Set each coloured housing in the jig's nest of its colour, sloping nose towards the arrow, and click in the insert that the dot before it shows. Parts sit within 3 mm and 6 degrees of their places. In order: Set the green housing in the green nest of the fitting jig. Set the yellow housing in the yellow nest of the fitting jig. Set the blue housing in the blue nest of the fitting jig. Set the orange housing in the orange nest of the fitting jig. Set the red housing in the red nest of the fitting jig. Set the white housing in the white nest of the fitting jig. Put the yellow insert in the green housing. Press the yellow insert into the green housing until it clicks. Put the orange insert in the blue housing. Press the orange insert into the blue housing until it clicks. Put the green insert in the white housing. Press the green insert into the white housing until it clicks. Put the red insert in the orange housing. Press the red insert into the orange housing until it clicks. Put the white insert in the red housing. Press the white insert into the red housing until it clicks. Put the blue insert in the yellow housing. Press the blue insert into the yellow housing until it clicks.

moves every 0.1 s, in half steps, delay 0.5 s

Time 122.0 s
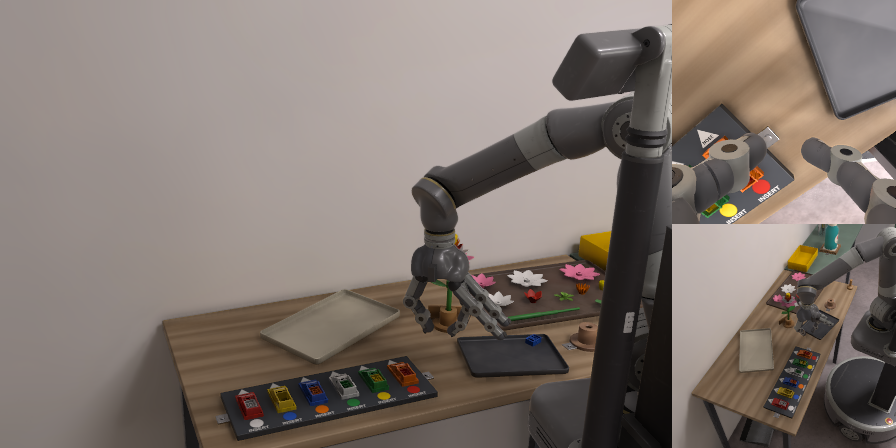C521 R558685587505600497592494460027t500474676i530623659m500524678r470625657e623570535

R600544547503524500500
R585554540503520500500
R561550528503516500500
R539538517502510499500
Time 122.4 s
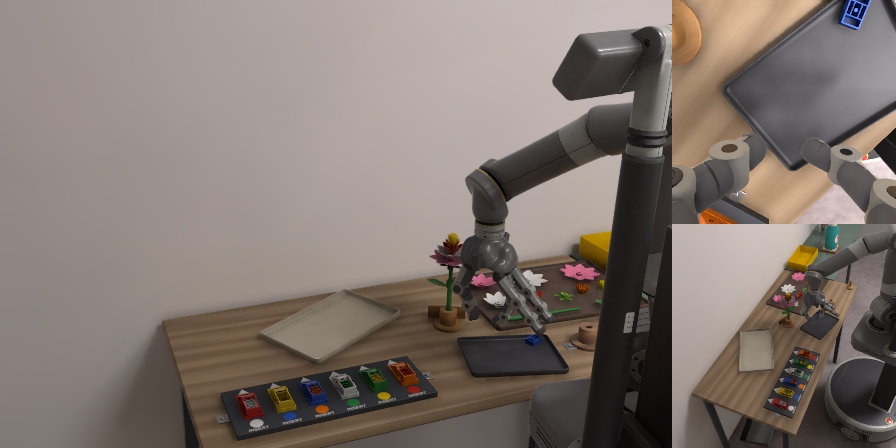C521 R583685598502600498581497442027t500474676i530623659m500524678r470625657e635569532

R519520509503504498500
hold
hold
hold
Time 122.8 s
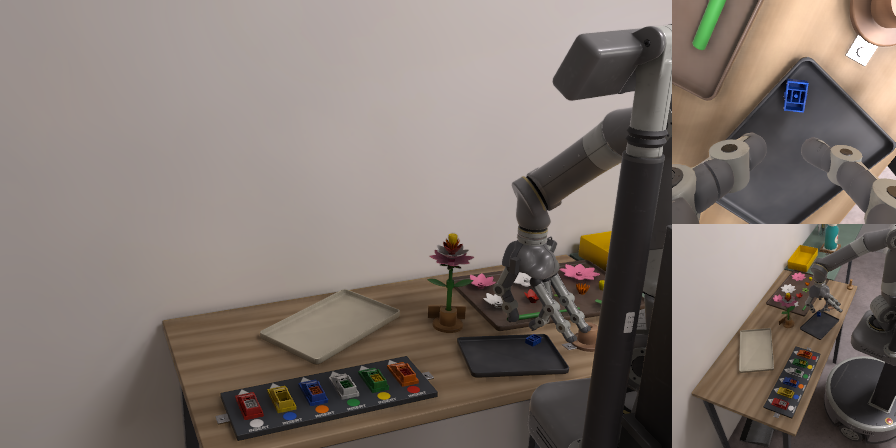C521 R605694609500600499569499427027t500474676i530623659m500524678r470625657e635569534

hold
hold
R504500495495500496500
R507502490491500494500
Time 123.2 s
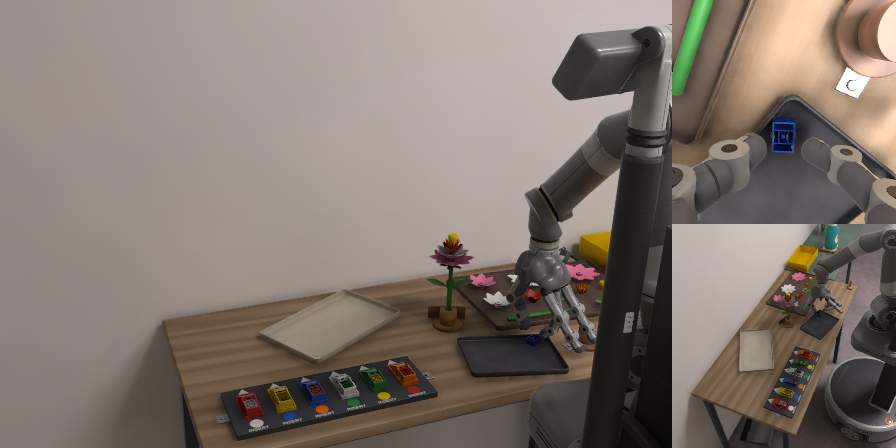C521 R610700611500600500565500424027t500474676i530623659m500524678r470625657e633569537

R509504489493500493500
R509504491494500495500
R505506497
R502510499
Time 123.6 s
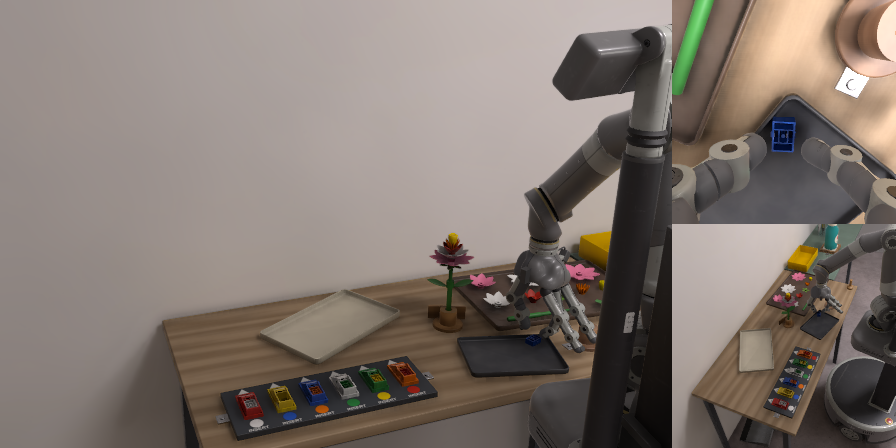C521 R610699611501600500565499424027t500474676i530623659m500524678r470625657e633569537

R504508495
R506502488
R510500483
R512500479
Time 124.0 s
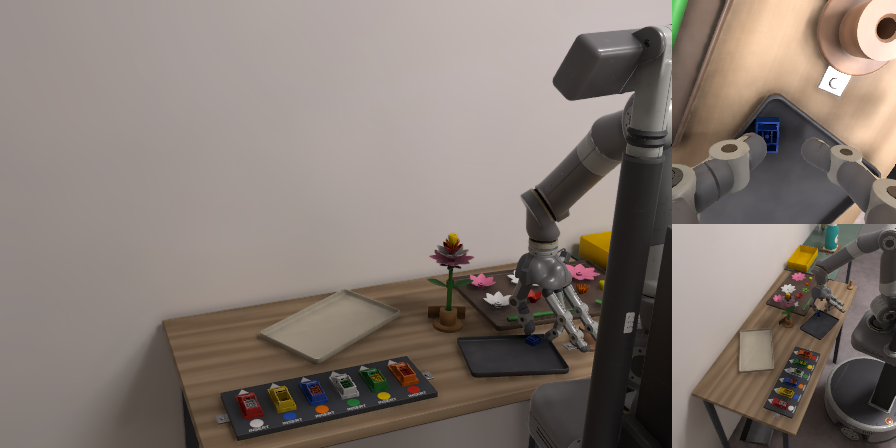C521 R612700608505600494565492425027t500474676i530623659m500524678r470625657e630569538

R509500481
R506500488
R500498500503500500500
R493498510506500505500
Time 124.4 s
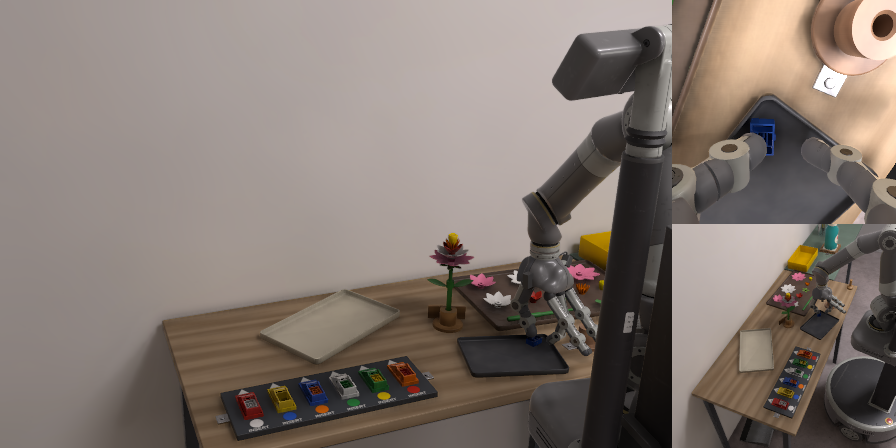C521 R613702607505600494565492425027t500474676i530623659m500524678r470625657e631569538

R489500513507500507500
R489500513506500505500
R493498507505500504500
hold
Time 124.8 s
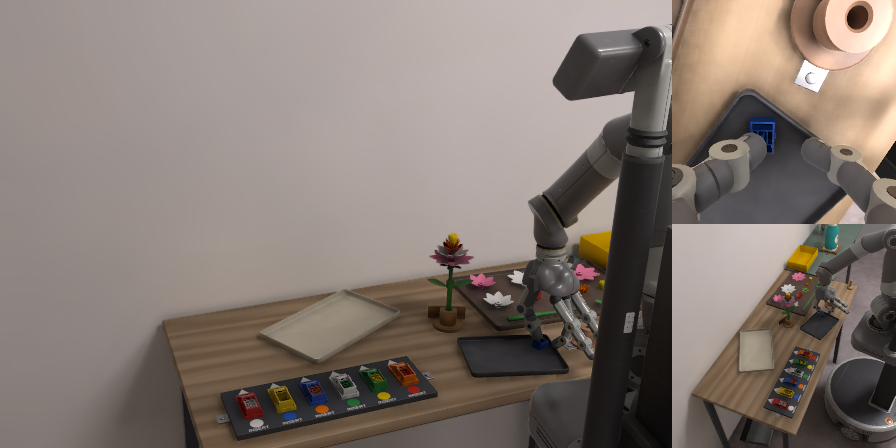C521 R615702604505600495565493425027t500474676i530623659m500524678r470625657e634569535

hold
hold
R498510501
R498518501
